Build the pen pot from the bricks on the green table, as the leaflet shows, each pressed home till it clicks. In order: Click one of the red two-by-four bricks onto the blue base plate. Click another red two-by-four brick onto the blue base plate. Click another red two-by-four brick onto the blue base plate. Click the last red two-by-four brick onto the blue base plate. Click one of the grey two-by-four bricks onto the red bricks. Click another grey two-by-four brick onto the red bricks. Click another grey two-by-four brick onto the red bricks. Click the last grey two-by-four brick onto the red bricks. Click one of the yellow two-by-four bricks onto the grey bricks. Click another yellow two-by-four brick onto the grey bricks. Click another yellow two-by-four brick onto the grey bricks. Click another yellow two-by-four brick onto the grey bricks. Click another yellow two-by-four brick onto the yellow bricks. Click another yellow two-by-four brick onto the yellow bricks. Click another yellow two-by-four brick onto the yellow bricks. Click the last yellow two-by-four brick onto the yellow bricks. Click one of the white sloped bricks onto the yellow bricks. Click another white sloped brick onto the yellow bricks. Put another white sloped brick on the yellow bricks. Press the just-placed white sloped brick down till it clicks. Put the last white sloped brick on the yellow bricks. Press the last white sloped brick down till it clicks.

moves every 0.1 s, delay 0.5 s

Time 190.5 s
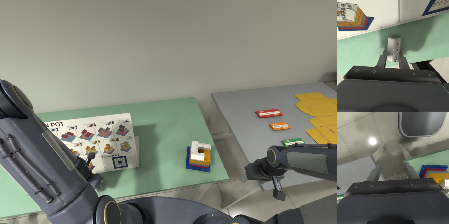C548 R588664297500600500400500507067e583538258 L414685299500600500599500483031e419548298

L542481515499530500500e529488480
L547488516500533500500e527493489
L548493516501533500500e523497497
L549495517501534500500e521499500
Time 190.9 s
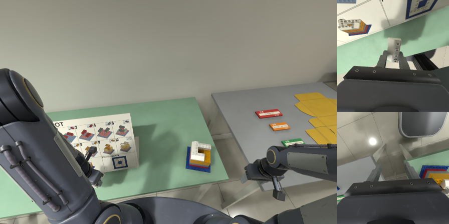C548 R587664297500600500400500507067e583538258 L420673301500600501595500469031e435538288

L548495517500533499500e519500501
L548495517500533499500
L549495517500534499500
L550495517500535499500
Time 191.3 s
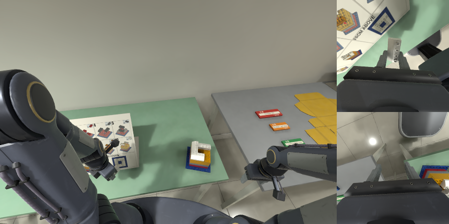C548 R587664297500600500400500507067e583538258 L440667308499600500571501429031e447535283

L548495517500533499500
L550494516500534499500
L549495514500533499500
L549495513500534499500
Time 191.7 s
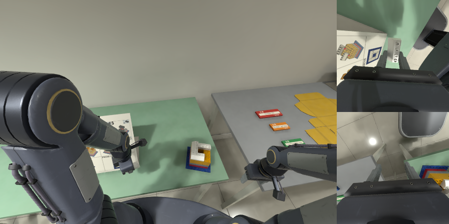C548 R587664297500600500400500507067e583538258 L460665315499600500528500404031e457535283

L549495511499534499500
L549495509499533499500
L549495507500532499500
L549495506500533499500
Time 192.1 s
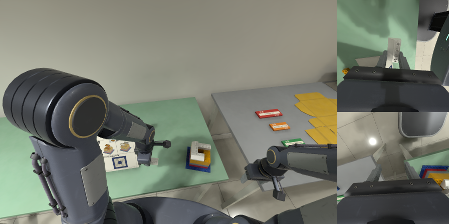C548 R587664297500600500400500507067e582538258 L482663322499600501478500402031e464537286

L549495506500533499500
L549495506500533499500
L549495505500532499500
L550495505500533500500
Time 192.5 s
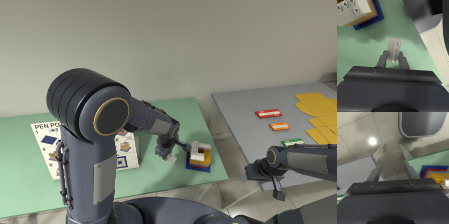C548 R587664297500600500400500507067e582538257 L503661326499600500433500425031e472540290

L548496506500532500500
L544500506500530499500
L535504504500524499500
L523507502501516499500
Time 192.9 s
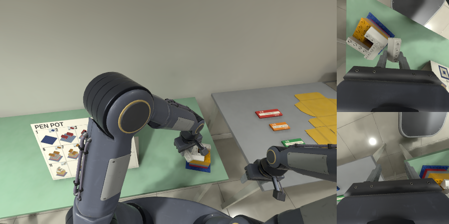C548 R587664297500600500400500507067e582538257 L526659329500600500405500467031e480546295

L512508500501508499500
L504504500
L500500500500501500500
L499499499
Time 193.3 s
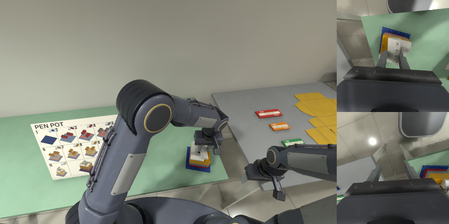C548 R587664297500600500400500507067e582538257 L544659331499600500401499511031e489554301

hold
hold
hold
L498499500
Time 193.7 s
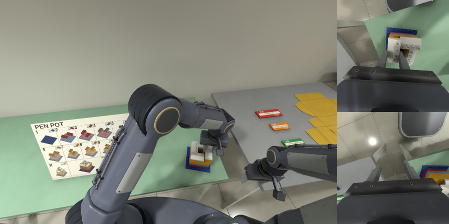C548 R587664297500600500400500507067e582538257 L548661332500600500402500519031e492556302

hold
L498499499
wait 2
L500503499
L500506498
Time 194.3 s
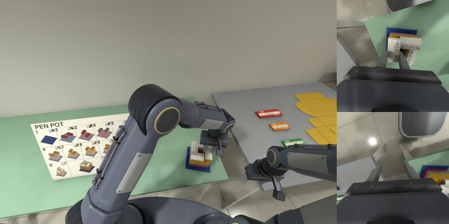C548 R587664297500600500400500507067e582538257 L548661332500600500402500519031e492556302

L500509498
L499509499
L498508501
L497507502
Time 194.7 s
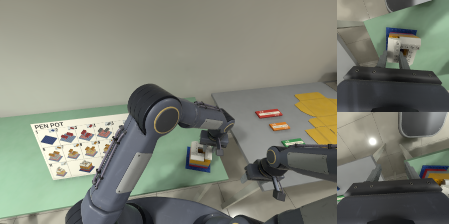C548 R587664297500600500400500507067e582538257 L548662332500600500402500519031e492557302

L498506501
L498505500
L498504499
L498504499
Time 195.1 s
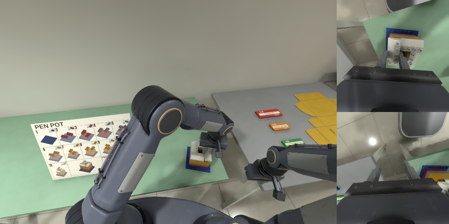C548 R587664297500600500400500507067e582538257 L548666332500600500402500519031e493558303

L498503499
L499501499
hold
hold
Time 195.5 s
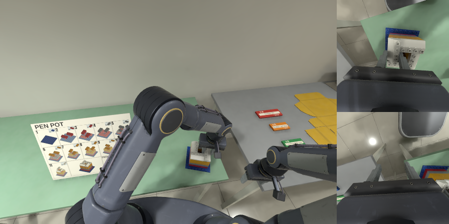C548 R587664297500600500400500507067e582538257 L548668332500600500402500518031e494559304

L499500499500500500513
hold
L499499499
hold
L499497499
L499494499
L499485499
L501478498
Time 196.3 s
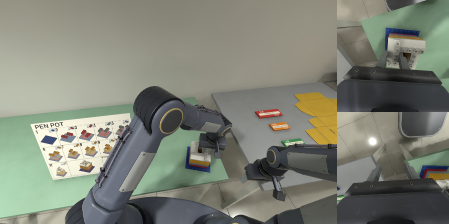C548 R587664297500600500400500507067e582538257 L548668332500600500402500518042e494559304

L509483491
L517493485
L513501488
L504505495
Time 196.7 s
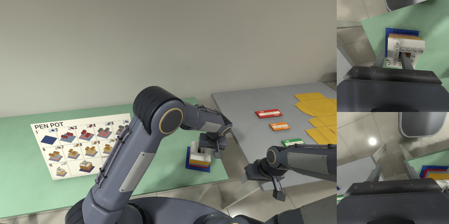C548 R587664297500600500400500507067e582538257 L547666332500600500402500518044e493558303

L500510499
L501513499
L502513498
L503516497
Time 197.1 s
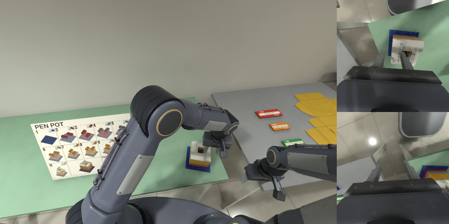C548 R587664297500600500400500507067e582538257 L552661328500600500402500518044e495557300

L502515497
L502514497
L500507498
L498501500
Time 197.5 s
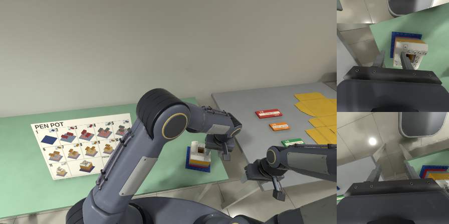C547 R587664297500600500400500507067e583538258 L553663328499600500402499518044e497559300

L498500500
hold
hold
hold
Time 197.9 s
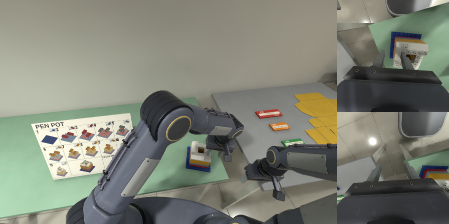C547 R587665297500600500400500507067e583538258 L554664328497600501402497518044e498559300

L497491500500500499522
L492483500
L476478502500499499500
L457478503
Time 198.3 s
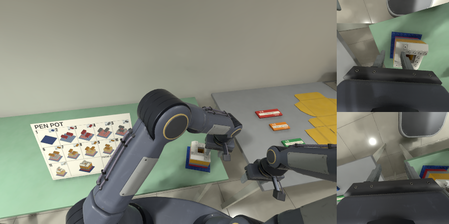C548 R587664297500600500400500507067e582538257 L553663328499600500402499518044e496558300

L446482505500498500500
L442487506e456480499
L440490506500498500500
L441491505
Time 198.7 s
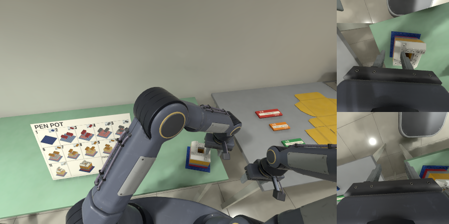C548 R587664297500600500400500507067e582538257 L550659328500600500402500518044e490554299

L441490505500498501500
L442490505500498501500
L445491505
L453493504500499500500
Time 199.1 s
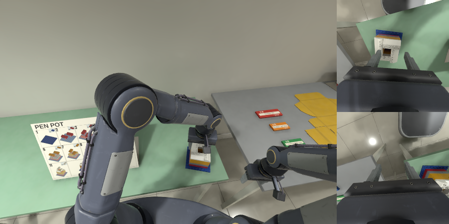C548 R587664297500600500400500507067e582538257 L528652331501600500401501516066e472544298

L466495503
L479496501500499501500
L490498500
hold
